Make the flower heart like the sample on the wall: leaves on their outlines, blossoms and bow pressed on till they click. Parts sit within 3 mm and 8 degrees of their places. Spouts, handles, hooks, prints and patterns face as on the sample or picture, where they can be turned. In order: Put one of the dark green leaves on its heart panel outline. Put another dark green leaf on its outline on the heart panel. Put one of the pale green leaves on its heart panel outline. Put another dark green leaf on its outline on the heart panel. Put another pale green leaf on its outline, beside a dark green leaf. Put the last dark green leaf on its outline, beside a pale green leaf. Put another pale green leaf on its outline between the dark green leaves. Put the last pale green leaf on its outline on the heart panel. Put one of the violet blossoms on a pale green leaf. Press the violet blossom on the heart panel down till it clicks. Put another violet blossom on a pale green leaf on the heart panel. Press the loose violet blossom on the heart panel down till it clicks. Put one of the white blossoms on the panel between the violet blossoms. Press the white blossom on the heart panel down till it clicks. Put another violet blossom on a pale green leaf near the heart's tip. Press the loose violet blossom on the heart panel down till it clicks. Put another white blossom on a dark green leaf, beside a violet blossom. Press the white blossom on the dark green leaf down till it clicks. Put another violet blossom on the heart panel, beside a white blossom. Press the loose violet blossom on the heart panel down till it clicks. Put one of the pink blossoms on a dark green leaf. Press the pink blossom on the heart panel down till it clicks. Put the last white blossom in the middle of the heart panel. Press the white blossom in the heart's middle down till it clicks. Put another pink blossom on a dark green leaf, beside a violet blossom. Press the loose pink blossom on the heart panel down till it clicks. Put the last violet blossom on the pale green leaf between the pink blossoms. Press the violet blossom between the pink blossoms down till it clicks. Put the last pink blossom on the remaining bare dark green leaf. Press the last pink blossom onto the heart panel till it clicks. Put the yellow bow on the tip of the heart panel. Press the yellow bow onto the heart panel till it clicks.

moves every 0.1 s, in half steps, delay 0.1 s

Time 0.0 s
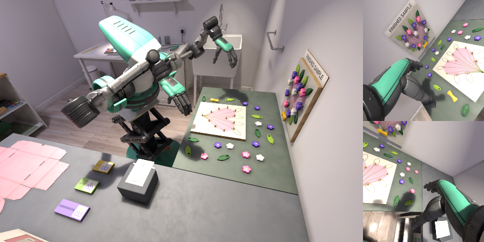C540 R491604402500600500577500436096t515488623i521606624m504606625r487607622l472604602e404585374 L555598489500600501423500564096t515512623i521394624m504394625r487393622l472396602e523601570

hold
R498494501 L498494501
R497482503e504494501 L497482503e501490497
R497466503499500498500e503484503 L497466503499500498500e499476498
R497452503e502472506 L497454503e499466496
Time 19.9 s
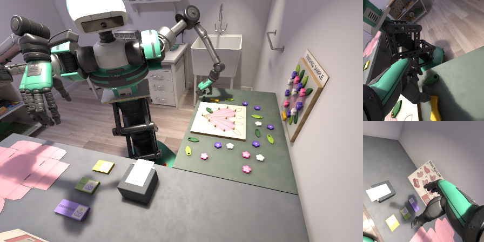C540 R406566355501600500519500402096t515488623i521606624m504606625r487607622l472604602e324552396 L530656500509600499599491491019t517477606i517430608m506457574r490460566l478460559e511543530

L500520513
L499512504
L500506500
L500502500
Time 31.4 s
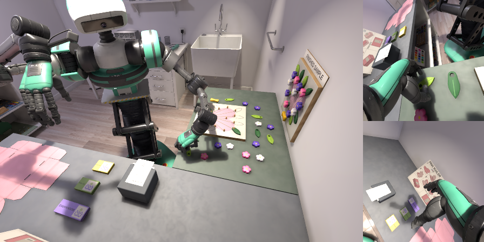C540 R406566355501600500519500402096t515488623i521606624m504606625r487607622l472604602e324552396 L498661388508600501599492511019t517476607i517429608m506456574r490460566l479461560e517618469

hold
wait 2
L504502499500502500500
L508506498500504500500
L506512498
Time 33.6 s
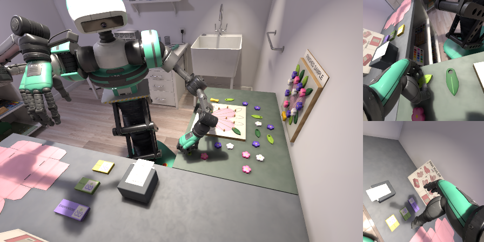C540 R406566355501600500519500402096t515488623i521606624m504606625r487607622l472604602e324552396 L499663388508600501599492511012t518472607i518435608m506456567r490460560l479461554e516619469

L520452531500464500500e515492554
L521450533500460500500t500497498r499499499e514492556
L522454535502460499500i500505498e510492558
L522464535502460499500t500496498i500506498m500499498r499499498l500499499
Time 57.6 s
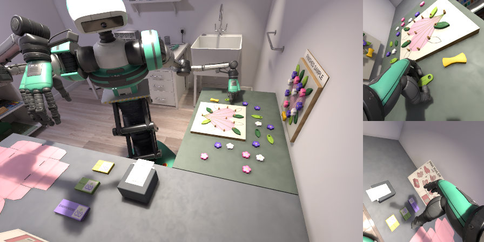C540 R406566355500600500519500402096t515488623i521606624m504606625r487607622l472604602e324552396 L574662494501600509508491599019t517477606i517430608m506456574r490460566l479461559e497615526

L500512500
L500508500t500496500i500505500
Li500504500
Lt499501499i500501499r500500499
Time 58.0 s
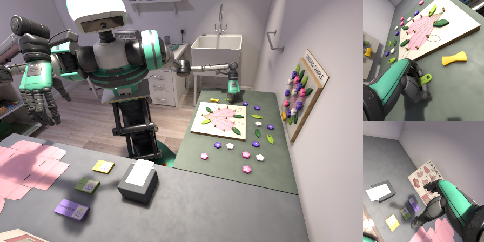C540 R406566355501600500519500402096t515488623i521606624m504606625r487607622l472604602e324552396 L574664493501600509508491599012t517473606i517435608m506456574r490460566l479461559e497616526

Lt500498498i501503498m500500498r500500497l500500498
Lt501496498i501505497m500500497l501500497
Lm500500497r500500497
Lt500494498i501507498m500500497r500500497l501499497
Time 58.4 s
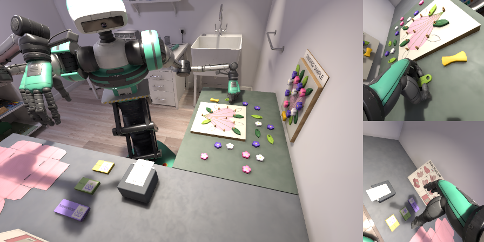C540 R406566355501600500519500402096t515488623i521606624m504606625r487607622l472604602e324552396 L574664493501600509508491599012t518473606i518435607m506456572r490460564l479461557e497616526

Lm500500497r500500497
Lm500500497r500500497l500500498
L501492496500498500500m500500497r500500497l500500498
L500482487500494500500
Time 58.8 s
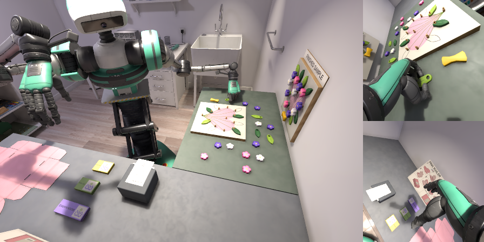C540 R406566355501600500519500402096t515488623i521606624m504606625r487607622l472604602e324552396 L574664493501600509508491599011t518472607i518435608m506456568r490460560l479460554e497616526

L504468467500484500500m500500497r500499497l500499498
L506460448500476500500
L508452432500470500500m500500497
L510450427500468500500r499499499l500499499
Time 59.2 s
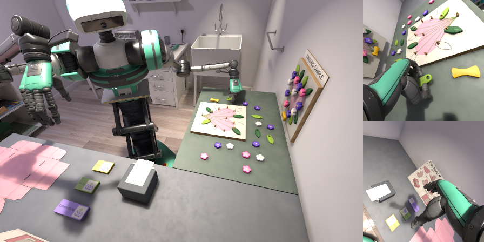C540 R406566355500600500519500402096t515488623i521606624m504606625r487607622l472604602e324552396 L575657486500600509495491599011t518472607i518435608m506456565r490459557l479459552e497617525

L510458425500466500500
L510472425500466500500m500499499
L508486426498466501500r500499499
L509496430498468501500
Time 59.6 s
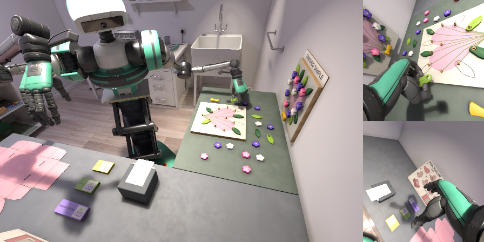C540 R406566355500600500519500402096t515488623i521606624m504606625r487607622l472604602e324552396 L577650470498600509472491595012t518472607i518435608m506456563r490459557l478459551e499618522

L507504443500474500500
L506510458500480500500e505504490
L501516477
L501518491500496500500
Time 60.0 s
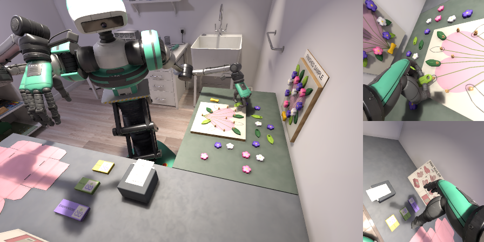C540 R406566355500600500519500402096t515488623i521606624m504606625r487607622l472604602e324552396 L578651459496600508455491589012t518472607i518435608m506455563r490458556l478459551e500620518

L499516498
L500512500
hold
L500502500
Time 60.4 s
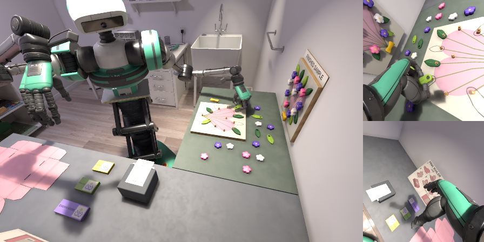C540 R406566355501600500519500402096t515488623i521606624m504606625r487607622l472604602e324552396 L578654458496600508455491589012t518472607i518435608m506455563r490458556l478459551e500621518

hold
hold
L498504501500498500500
L496506501500494500500
L498512501
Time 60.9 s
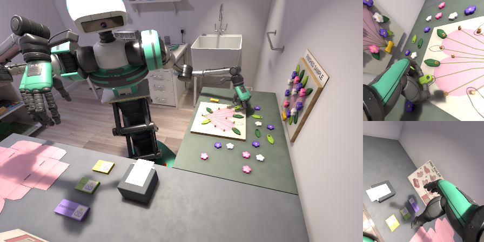C540 R406566355501600500519500402096t515488623i521606624m504606625r487607622l472604602e324552396 L578655458495600508454491588012t518472607i518435608m506455563r490458556l478459551e500621518

L500516500
L502514499
hold
L501502502
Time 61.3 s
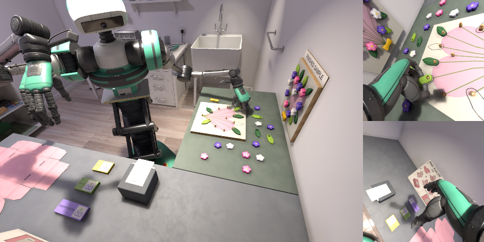C540 R406566355501600500519500402096t515488623i521606624m504606625r487607622l472604602e324552396 L578658459495600508452491587012t518472607i518435608m506455563r490458556l478459551e499622517

L499500503
L496502501
L497502497
L499504498
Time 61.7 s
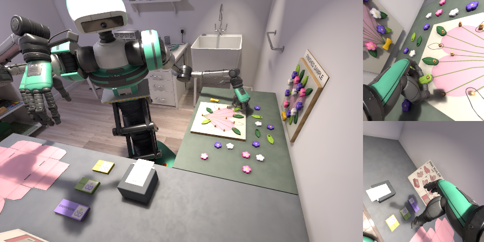C540 R406566355501600500519500402096t515488623i521606624m504606625r487607622l472604602e324552396 L577658459496600508452491588012t518472607i518435608m506455563r490458556l478459551e498622517

L502504499
L501506502
L500506500
hold
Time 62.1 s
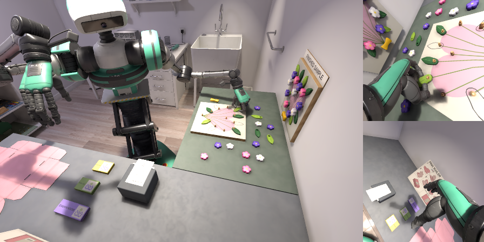C540 R406566355501600500519500402096t515488623i521606624m504606625r487607622l472604602e324552396 L578659459495600508452491588012t518472607i518435608m506455563r490458556l478459551e498622517

hold
Lt500497498i501506497r500499500
Lt500499499i500502499
Lt500501500i500499500r500501500
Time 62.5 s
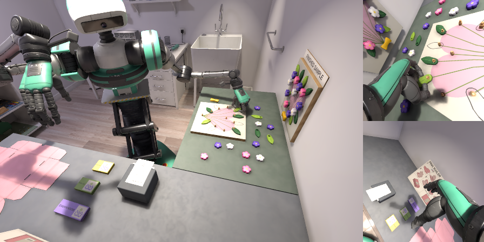C540 R406566355501600500519500402096t515488623i521606624m504606625r487607622l472604602e324552396 L578660459496600507452491588012t518472607i518435608m506455563r490458556l478459551e498622517

Lt500502500r500501500
Lt500503500i500497500
Lt499503500i499496500m500500502r500500501l500501501
Lm500501506r500501502l500501504
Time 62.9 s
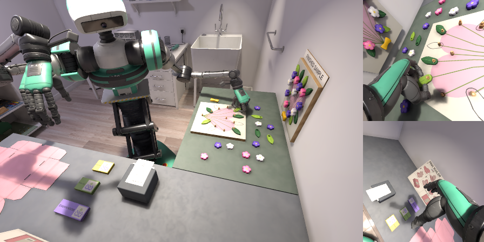C540 R406566355501600500519500402096t515488623i521606624m504606625r487607622l472604602e324552396 L578660458495600508452491588015t518474607i518433608m506455563r490458556l478459551e498622517

Lt499500500m500500506r500501506l500501503
Lm500500506r500501505l501501506
Lm500500505
Lm500501505r500500502l501501504
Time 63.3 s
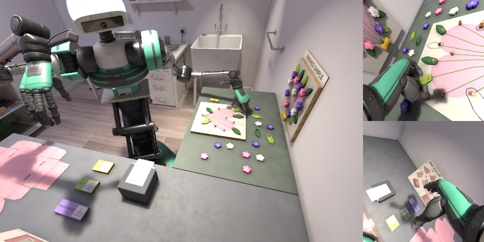C540 R406566355501600500519500402096t515488623i521606624m504606625r487607622l472604602e324552396 L578660459495600508452491588017t517475607i517431608m506456570r490460562l478460556e498622517

Lr500500502l500500502
L500498500r500500502
L500490500r500500502l500500501
L500482500t500502500i500499500r500500502
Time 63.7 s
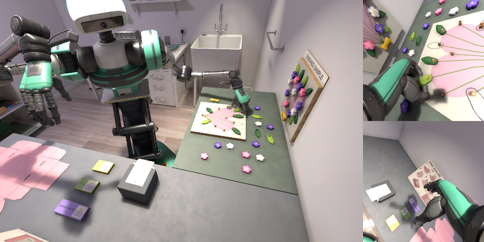C540 R406566355501600500519500402096t515488623i521606624m504606625r487607622l472604602e324552396 L578659459495600508452491588016t517475607i517431608m506457574r490460564l479461559e498622517

L503470491500496500500
L506460479500490500500
L514458460500478500500
L520464443502468499500
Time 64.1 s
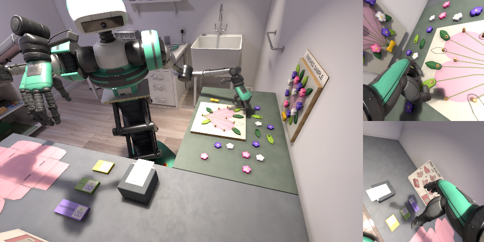C540 R406566355501600500519500402096t515488623i521606624m504606625r487607622l472604602e324552396 L578654457495600507450491586018t517477607i517430608m506457574r490460566l479461560e500621517

L522476430502462499500
L522488426500460500500
L524498425500460500500
L524500425500460500500
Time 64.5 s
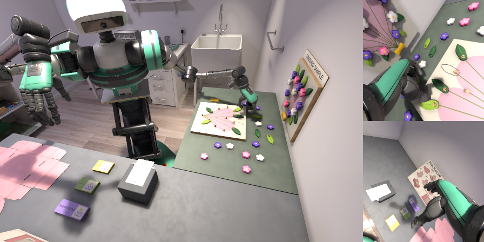C540 R406566355500600500519500402096t515488623i521606624m504606625r487607622l472604602e324552396 L583649441493600506427491568019t517477607i517430608m506457574r490460566l479461560e507621509

L522500426500460500500
L522502426500460500500
L521512426500460500500
L521524426501460497500
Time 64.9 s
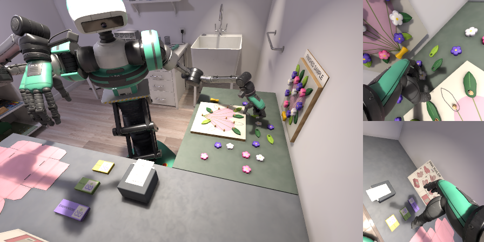C540 R406566355500600500519500402096t515488623i521606624m504606625r487607622l472604602e324552396 L588649426491600504411490544019t517477607i517430608m506457574r490460566l479461560e514619498

L520534431501462497500
L517538440499468498500
L510536459500478500500
L505530475500488500500
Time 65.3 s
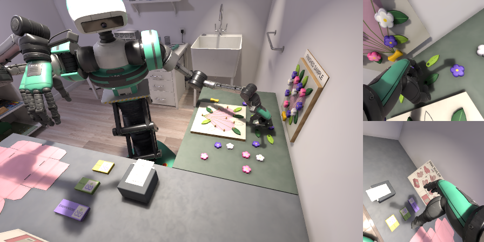C540 R406566355500600500519500402096t515488623i521606624m504606625r487607622l472604602e324552396 L593656413491600502403491520019t517477607i517430608m506457574r490460566l479461560e518618483

L503520489
L499512498497498499500
L498506501
L498504501500500500500
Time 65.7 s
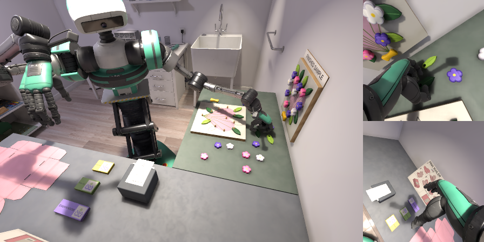C540 R406566355501600500519500402096t515488623i521606624m504606625r487607622l472604602e324552396 L593660411491600501402491516019t517477607i517430608m506457574r490460566l479461560e518618479

hold
hold
hold
Le487512485
Le471526469
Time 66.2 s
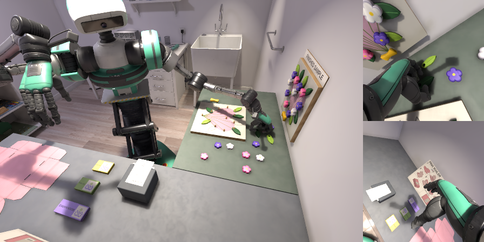C540 R406566355501600500519500402096t515488623i521606624m504606625r487607622l472604602e324552396 L593661411491600502402491517019t517477607i517430608m506457574r490460566l479461560e517618479

L497502499e463532457
Le461530451
Le464524453
L497500499
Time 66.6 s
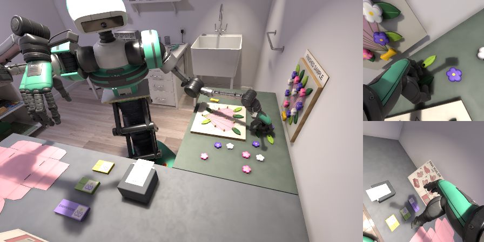C540 R406566355500600500519500402096t515488623i521606624m504606625r487607622l472604602e324552396 L593660411491600501402491516019t517477607i517430608m506457574r490460566l479461560e511624471

hold
hold
hold
hold
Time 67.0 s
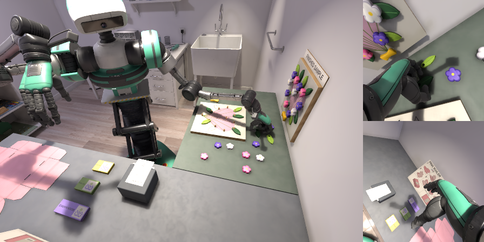C540 R406566355501600500519500402096t515488623i521606624m504606625r487607622l472604602e324552396 L593661411492600501402491516019t517477607i517430608m506457574r490460566l479461560e508626468

L501504504500502500500
L502506508
L502506506
L501506502t500497500i500503500
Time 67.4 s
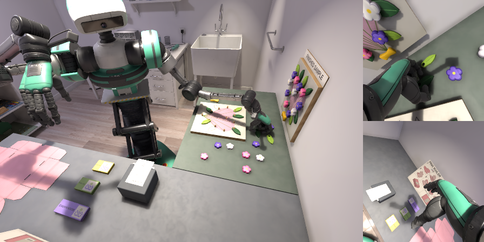C540 R406566355501600500519500402096t515488623i521606624m504606625r487607622l472604602e324552396 L593661412491600502402491517019t517477607i517430608m506457574r490460566l479461560e508626468

L498510501t501495500i501506500
L498512501
Li501506500
Lt500501500i500503500
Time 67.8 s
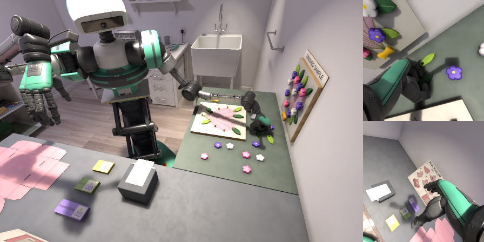C540 R406566355501600500519500402096t515488623i521606624m504606625r487607622l472604602e324552396 L593663412492600502402491517012t517473607i518435608m506457574r490460566l479461560e508626468

Lt499500499i500502499
Lt500497498i501504497m500500497r500500498l500500498
Lt500494497i501505497r500500497l501500497
Lm500500497
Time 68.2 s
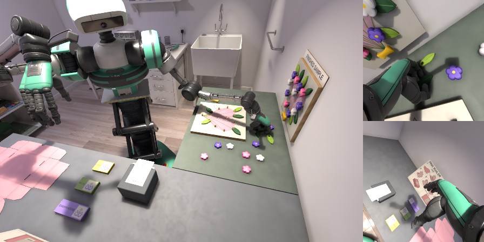C540 R406566355501600500519500402096t515488623i521606624m504606625r487607622l472604602e324552396 L593663412492600502402491517012t517473607i518436608m506457573r490460565l479461559e508626468

Lt500494497i501508497m500500497r500500497l501499497
Lt500497498i501506498m500500497r500500497
Lt500498499i501505499m500500497l500500498
L494492502500502500500m500500497r500499497l500500498
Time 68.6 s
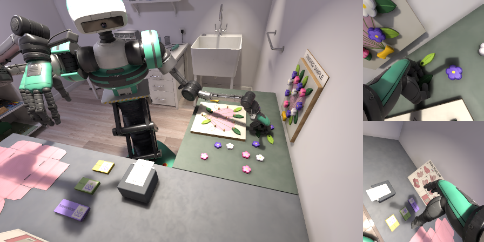C540 R406566355501600500519500402096t515488623i521606624m504606625r487607622l472604602e324552396 L593663412492600502402491517012t518472607i518435608m507457569r490460561l479460555e508626468

L485482505500508500500
L463468508500516500500m500499499l500499499
L439458511498524501500e471526533
L421452515500530500500
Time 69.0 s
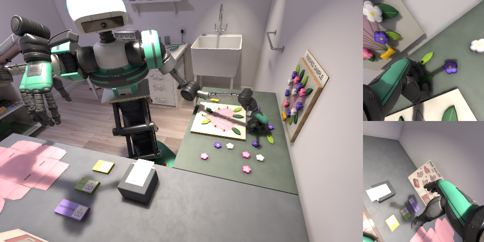C540 R406566355500600500519500402096t515488623i521606624m504606625r487607622l472604602e324552396 L588659413492600502403492525012t518473607i518436609m507456567r490459559l479460554e506628471

L415448517500534500500t500497498m500500499r499499500
L413454515501536502500t500496498i501506498r499499499l500500499
L411466518501536502500i501507497m500500498r499499498l500499498
L411482516501536502500t500495497m500499498r500499498
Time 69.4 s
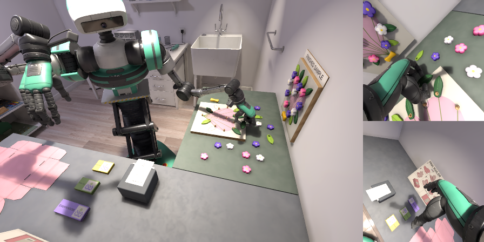C540 R406566355501600500519500402096t515488623i521606624m504606625r487607622l472604602e324552396 L570649416493600504412492547012t518472607i518436609m507456566r490458558l478459553e499633480

L411494516499536503500t500494497i501508496m500499498r500499498
L411498516499536503500m500499498l500500499
L411500518501536502500
L413500515501536502500
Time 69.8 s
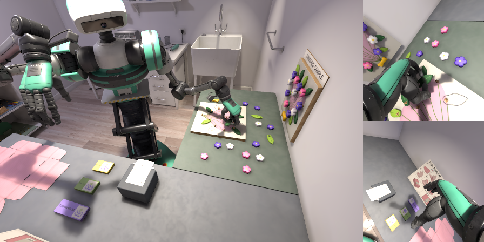C540 R406566355500600500519500402096t515488623i521606624m504606625r487607622l472604602e324552396 L552648419494600506427492568012t518472607i518436609m507455563r490457556l478458551e491637489

L416502514501534502500
L430508512501528502500
L448516508501522502500
L470522505t499496497i501507497
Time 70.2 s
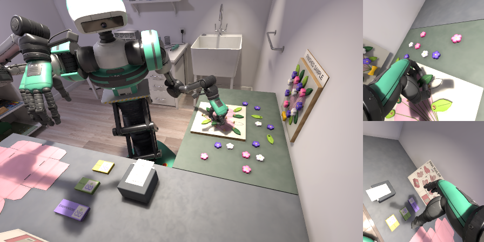C540 R406566355501600500519500402096t515488623i521606624m504606625r487607622l472604602e324552396 L536649421496600508444491582012t518472607i517436609m507455563r490457556l478458551e483638498

L486522502498504501500t499498498i501505498
L496518501498502501500i501504498m500501502r500500501l501500501e494496514
L500512500r500501502l501501502e507492517
L502508499m500501503
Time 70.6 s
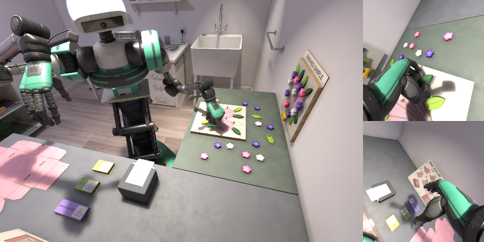C540 R406566355501600500519500402096t515488623i521606624m504606625r487607622l472604602e324552396 L533653422496600507447492584012t517472607i518436609m507455564r490457557l478458552e479638502

L500504500r500501502
hold
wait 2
L503500501
L504504501
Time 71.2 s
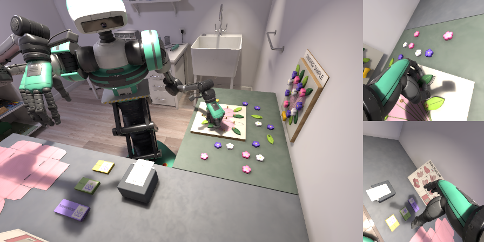C540 R406566355501600500519500402096t515488623i521606624m504606625r487607622l472604602e324552396 L533654422495600507447491584012t517472607i518435608m507456566r490459559l479459553e480637503

L502510499
L500516500
L500512500
L502506499
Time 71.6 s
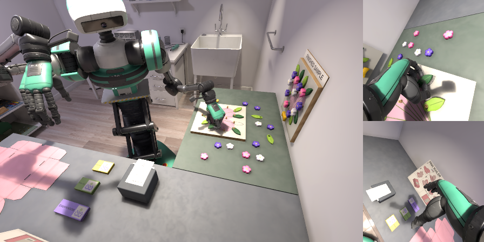C540 R406566355501600500519500402096t515488623i521606624m504606625r487607622l472604602e324552396 L533656422495600507447491584012t517472607i518435608m507456566r490459559l479459553e479637503

L501502502
L499502503
L498502501
L499502498
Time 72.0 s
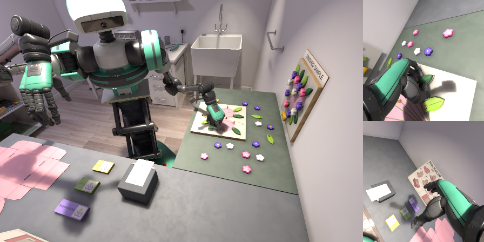C540 R406566355501600500519500402096t515488623i521606624m504606625r487607622l472604602e324552396 L533657422495600507447491584012t517472607i518435608m507456566r490459559l479459553e479637504

L499504498
L500504500
L501506502
L501506502
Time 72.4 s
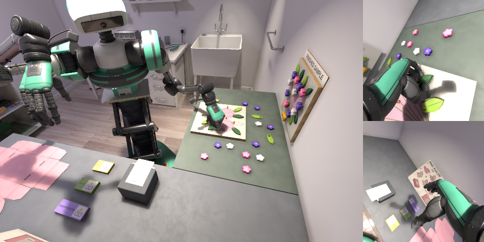C540 R406566355501600500519500402096t515488623i521606624m504606625r487607622l472604602e324552396 L533658422495600507447492584012t517472607i518435608m507456566r490459559l479459553e479637504

hold
hold
hold
L500500500t500499499i500502499
L500502500t499500500i500501500
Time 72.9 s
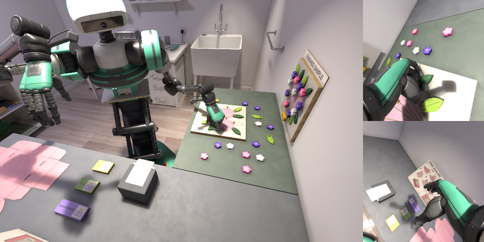C540 R406566355501600500519500402096t515488623i521606624m504606625r487607622l472604602e324552396 L533659422495600507447491584012t517472607i518435608m507456566r490459559l479459553e478637504

Lt500501500i500499500
Lt500502500i500498500
Lt500503500i500497500
L500498500t500503500i500497500
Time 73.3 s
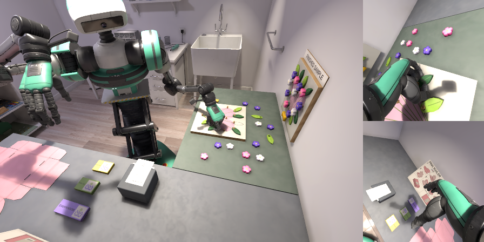C540 R406566355501600500519500402096t515488623i521606624m504606625r487607622l472604602e324552396 L533659422495600507447491584014t517474607i518434608m507456566r490459559l479459553e478637504

L500490500t500501500i500497500m500501504r500500502l500501502
L502480499t500501499m500500505r500500503l501502503
L511470496500496500500i499498499m500500506r500500504l501502503
L527462491500490500500m500500504r500499503l501501503
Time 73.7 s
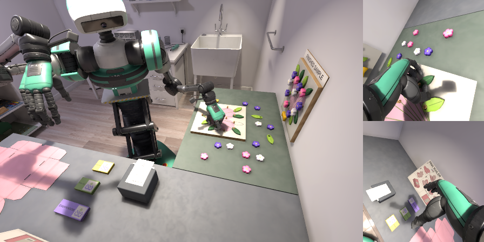C540 R406566355501600500519500402096t515488623i521606624m504606625r487607622l472604602e324552396 L534657422495600507447492584017t517476607i518431609m507457569r490459561l479460555e479637504

L551456482500480500500m500500503r500500502l500500502
L576458474502472499500r500500502
L589470469502466499500l500500501
L593486468500466500500l500500501
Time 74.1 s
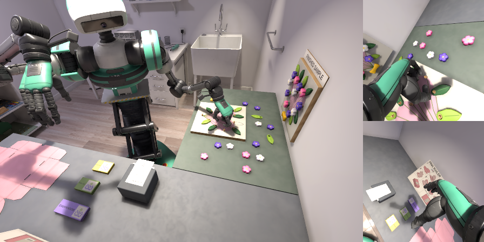C540 R406566355501600500519500402096t515488623i521606624m504606625r487607622l472604602e324552396 L546648418494600507434491575018t517476606i517430608m507456574r490459564l479461558e488637496

L595496468500464500500r500501501l500500501
L595500468500464500500l500499501
L595500468500464500500r500501501
L593500468499464498500
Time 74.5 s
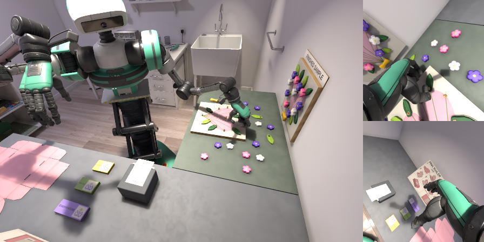C540 R406566355501600500519500402096t515488623i521606624m504606625r487607622l472604602e324552396 L566647411492600505417490556018t517476606i517430608m507456574r490460565l478461559e499633483

L595502468501464497500
L595506468501464497500
L594518466499464498500
L590534467499466498500
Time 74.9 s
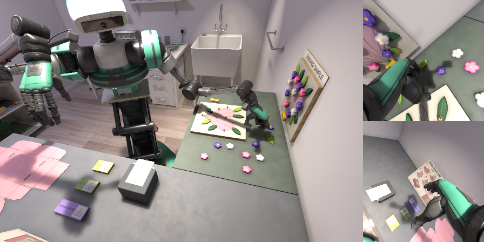C540 R406566355501600500519500402096t515488623i521606624m504606625r487607622l472604602e324552396 L586648405491600503406490532018t517476606i517430608m507456574r490460566l479461559e509626470

L585544469501468497500
L573544472501472497500
L550538480499480496500
L527530487499488496500
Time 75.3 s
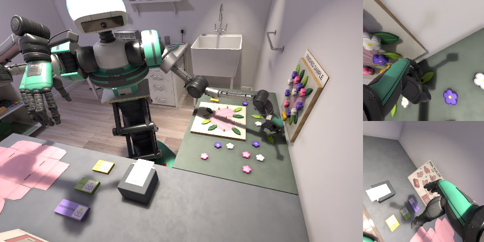C540 R406566355501600500519500402096t515488623i521606624m504606625r487607622l472604602e324552396 L603656400490599501401490511018t517476606i517430608m507456574r490460566l479461559e516614456

L511520494
L503512497
L502508499
hold
